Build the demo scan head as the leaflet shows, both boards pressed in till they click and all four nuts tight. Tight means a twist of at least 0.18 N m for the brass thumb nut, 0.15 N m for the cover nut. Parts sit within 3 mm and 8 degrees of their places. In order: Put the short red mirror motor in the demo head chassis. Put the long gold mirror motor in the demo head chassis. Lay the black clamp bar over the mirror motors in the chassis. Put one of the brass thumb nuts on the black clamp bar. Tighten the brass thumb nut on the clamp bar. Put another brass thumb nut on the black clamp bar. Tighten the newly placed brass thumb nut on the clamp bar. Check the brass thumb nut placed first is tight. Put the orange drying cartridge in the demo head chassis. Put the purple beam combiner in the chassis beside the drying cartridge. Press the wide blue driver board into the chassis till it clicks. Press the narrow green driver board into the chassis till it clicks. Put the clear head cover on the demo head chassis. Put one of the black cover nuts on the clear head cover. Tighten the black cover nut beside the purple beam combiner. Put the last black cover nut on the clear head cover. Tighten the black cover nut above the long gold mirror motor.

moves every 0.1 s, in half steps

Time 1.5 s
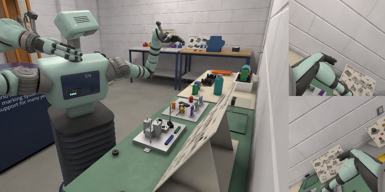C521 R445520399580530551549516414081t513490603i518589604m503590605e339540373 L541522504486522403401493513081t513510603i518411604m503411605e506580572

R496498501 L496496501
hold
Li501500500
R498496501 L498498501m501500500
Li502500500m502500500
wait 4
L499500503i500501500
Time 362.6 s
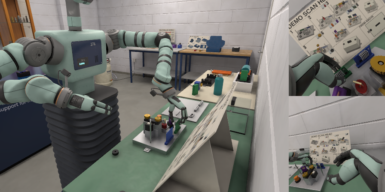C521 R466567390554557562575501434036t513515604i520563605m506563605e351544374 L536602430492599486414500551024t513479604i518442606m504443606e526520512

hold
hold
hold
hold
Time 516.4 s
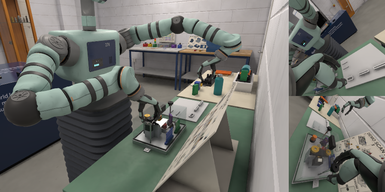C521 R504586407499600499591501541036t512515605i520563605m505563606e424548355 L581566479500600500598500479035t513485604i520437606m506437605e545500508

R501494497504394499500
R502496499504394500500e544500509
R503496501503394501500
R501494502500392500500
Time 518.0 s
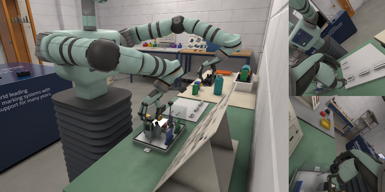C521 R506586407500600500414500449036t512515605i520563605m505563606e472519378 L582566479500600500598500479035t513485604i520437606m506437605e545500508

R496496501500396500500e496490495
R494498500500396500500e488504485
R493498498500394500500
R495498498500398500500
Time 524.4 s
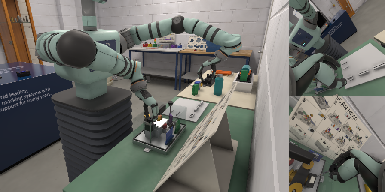C521 R506586407501600501559500420019t512523604i520555605m505554605e458514365 L582567479500600500598500478035t513485604i520437606m506437605e545500508

hold
hold
hold
Rt501508498i499496499m500496499
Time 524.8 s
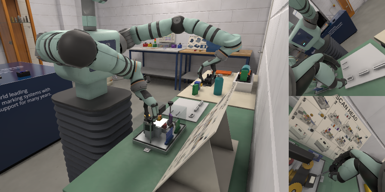C521 R506586407500600500559500420019t512523604i520555605m505554605e459514365 L582566479500600500598500479035t513485604i520437606m506437605e545500508

Rt500503499i500498499m500498499
Rt500499500i500501500m500501500
Rt500499500i500501500
Rt500498500i500502500m500502500
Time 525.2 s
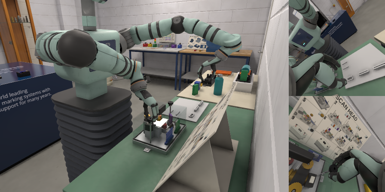C521 R505586407500600500559500420022t512522605i520556605m505556606e459514365 L581566479500600500598500479035t513485604i520437606m506437605e545500508

Rt500498500i500502500m500502500
Rt500496500i500504500m500505500
Rt500495500i500506500m500507500
hold
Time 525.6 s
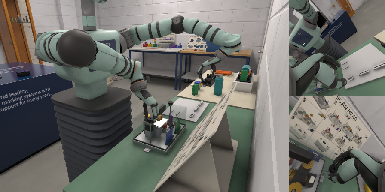C521 R505586407500600500559500420030t512518604i520560605m505560606e459514365 L581566479500600500598500479035t513485604i520437606m506437605e545500508

hold
hold
hold
R498496501500498500500
R496498501500464500500
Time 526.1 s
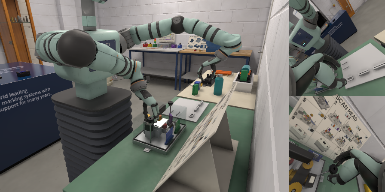C521 R505586407500600500560500420035t512516604i520563605m505564606e458514365 L581566479500600500598500479035t513485604i520437606m506437605e545500508

R496498501503422501500
R494498500502400499500
R493496498501392497500
R493496498502392499500e418486469
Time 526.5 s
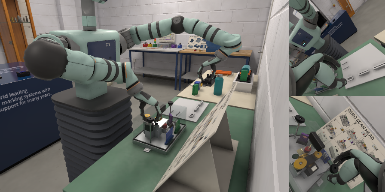C521 R505586407498600500597502476035t512516604i520563605m505564606e441518355 L581566479500600500598500479035t513485604i520437606m506437605e545500508

R495498498502392499500
R500498500501404497500e472452493
R502496499501422497500
R502494499502430499500
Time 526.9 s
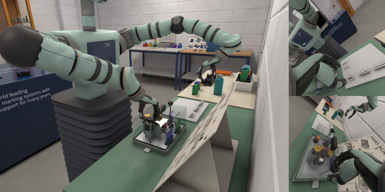C521 R504586407499600499589502546035t512516604i520563605m505564606e434509353 L581566479500600500598500479035t513485604i520437606m506437605e545500508

R503494497502432499500e515490507
R503496497502430499500e505542496
R500496500502426499500
R498496501502414499500
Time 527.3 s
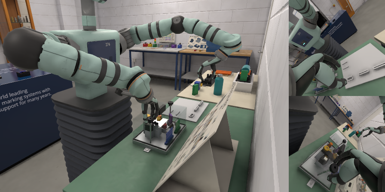C521 R505586406499600499552501585035t512516604i520563605m505564606e436514353 L581566479500600500598500479035t513485604i520437606m506437605e545500508

R501498502502402499500
R501498504500396500500
R501498504500394500500e580520538
R501496504498392501500
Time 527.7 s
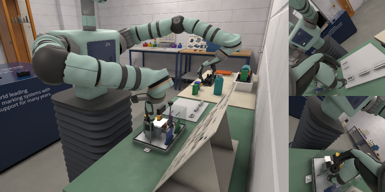C521 R505586406500600500488500599035t512516604i520563605m505564606e449522358 L581566479500600500598500479035t513485604i520437606m506437605e545500508

R501496504498394501500
R500498504498394501500
R499498503496394500500e568492556
R499498503496394500500
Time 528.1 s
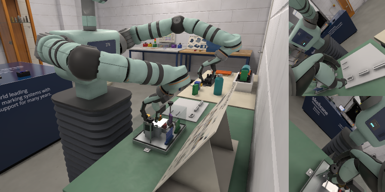C521 R506586407500600501414500551035t512516604i520563605m505564606e464522369 L581566479500600500598500479035t513485604i520437606m506437605e545500508

R499498503496392500500e548484548
R498498501497392499500
R496496501497394499500
R496496501497394497500e516484520
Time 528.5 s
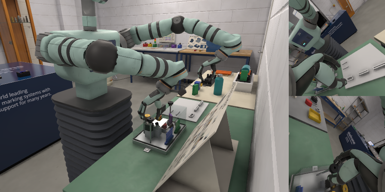C521 R506586408500600502404500472035t512516604i520563605m505564606e471521377 L582566479500600500598500479035t513485604i520437606m506437605e545500508

R496496501497394497500e509478512
R496496501497394499500e501490502
R496498500497396499500e492502490
R495498498499396498500
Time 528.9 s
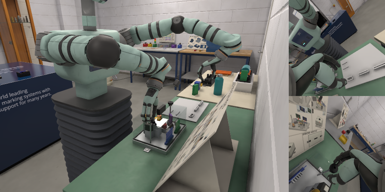C521 R506586408500600501455501411035t512516604i520563605m505564606e471518377 L581566479500600500598500479035t513485604i520437606m506437605e545500508

R495498498500396500500
R495498498500412500500
R495498498499432498500
R497498499499442498500e450582474
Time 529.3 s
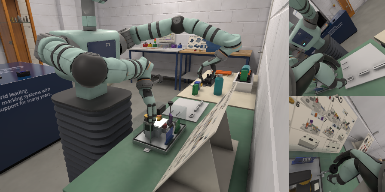C521 R506586408500600501515501401035t512516604i520563605m505564606e462530368 L581566479500600500598500479035t513485604i520437606m506437605e545500508

R498498501500450500500e438626487
R497500497500472500500
R496500495499492498500
hold
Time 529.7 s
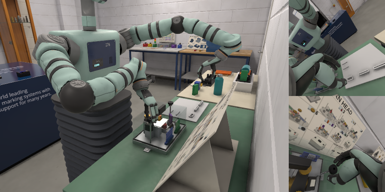C521 R505585407500600500544500410035t512516604i520563605m505564606e453546367 L581566479500600500598500479035t513485604i520437606m506437605e545500508

hold
hold
hold
R496498501
hold
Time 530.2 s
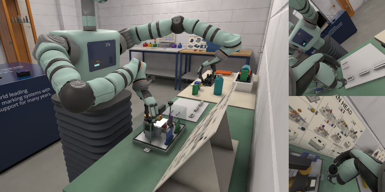C521 R505586407500600500544500410035t512516604i520563605m505564606e453546367 L581566479500600500598500479035t513485604i520437606m506437605e545500508

hold
hold
hold
Rt501501500i500499500m500499500
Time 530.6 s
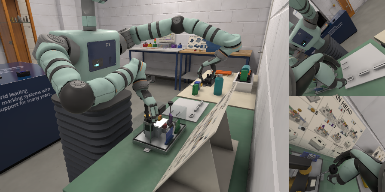C521 R505586407500600500544500410035t512516604i520563605m505564606e453546367 L581566479500600500598500479035t513485604i520437606m506437605e545500508

Rt501506500i500495500m500494500
hold
Rt500505500i500495500m500494500
Rt500504500i500495500m500494500
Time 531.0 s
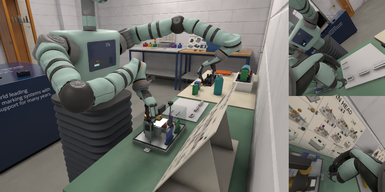C521 R505586407500600500544500410025t513521605i520559605m505558606e453546367 L581566479500600500598500479035t513485604i520437606m506437605e545500508

Rt500499500i500495500m500494500
Ri500495500m500494500
Rt500502500i500499500m500498499
Rt500507499i499498499m500497498
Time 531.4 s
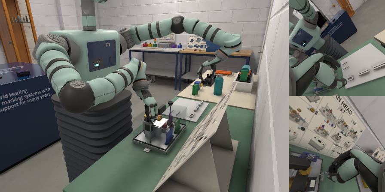C521 R505586407500600500544500410022t513520605i520555606m505554606e453546367 L581566479500600500598500479035t513485604i520437606m506437605e545500508

Rt501511497i499496498m500495497
Rt501512497i499495498
R498498505500528500500i499494498m500493497
R498498507501572502500
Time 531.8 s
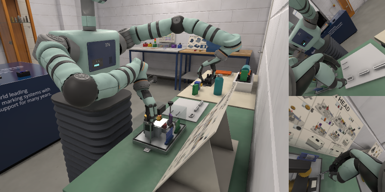C521 R505586407500600501529501404019t512523604i520555605m506554605e456542367 L581566479501600500598500479035t513485604i520437606m506437605e545500508

R500496504501598502500
R500494506500606500500
R502494506500608500500
R501496504500608500500
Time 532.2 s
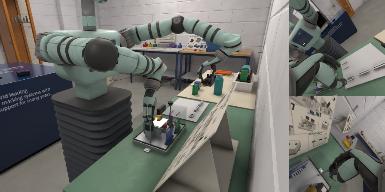C521 R505586407500600501451501413019t512524604i520556605m506555605e470519376 L581566479500600500598500479035t513485604i520437606m506437605e545500508

R501496504500608500500
R503496501500608500500
R502496499500608500500e500500500
R502496499500606500500
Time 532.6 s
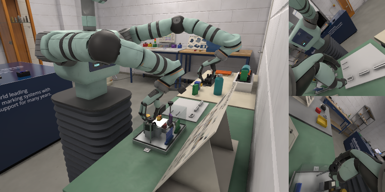C521 R506586408500600500403500476019t512524604i520556605m506554605e473515379 L581566479500600500598500479035t513485604i520437606m506437605e545500508

R501496497500606500500
R501496497500608500500
R499496496502608499500
R499496496502606499500e446516447
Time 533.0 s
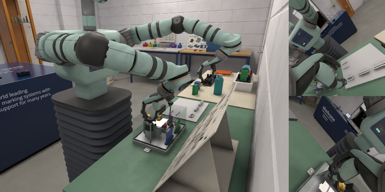C521 R506586407500600500416500554019t512524604i520556605m506554605e467516372 L581566479500600500598500479035t513485604i520437606m506437605e545500508

R497496497500608500500e433532442
R496496495500608500500
R494496496502608499500
R494496496499608498500
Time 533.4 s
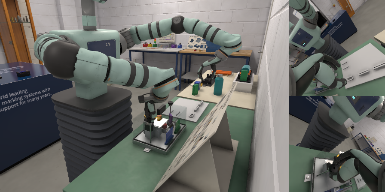C521 R506586407500600499481501598019t512523604i520555605m506554605e452519360 L582566479500600500598500479035t513485604i520437606m506437605e545500508

R492496496500606500500e427476463
R492498496502606499500t504510498m499494498
R493498498501596497500e454454485
R493496498501578497500
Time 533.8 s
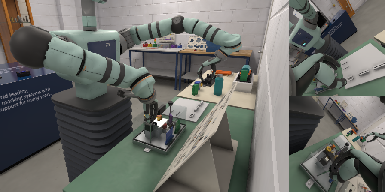C521 R506586407499600499553501585019t512524604i520556605m505554605e439511354 L581566479500600500598500479035t513485604i520437606m506437605e545500508

R494496500502566499500
R492498501500562500500
R491498503500558500500e500474504
R491498505503552501500e479538482
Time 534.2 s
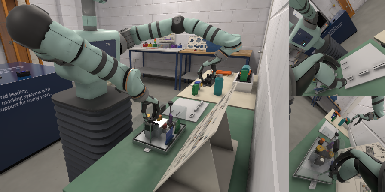C521 R505586407499600500585501553019t513524604i520555605m505555606e438501356 L582566479500600500598500479035t513485604i520437606m506437605e545500508

R493498503502552499500e475564479 Le500506496
R492498501499562498500e484566485
R494498502498582501500e509558497
R495498504500600500500
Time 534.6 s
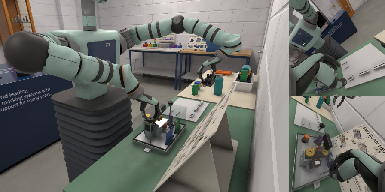C521 R505586407498600500599502511018t514525604i520556605m505556606e436514353 L581566479500600500598500479035t513485604i520437606m506437605e545500508

R497498503499606498500t500507498m500491497
R497498503499608498500e590508541
R499498503497608499500
R499498503496592501500
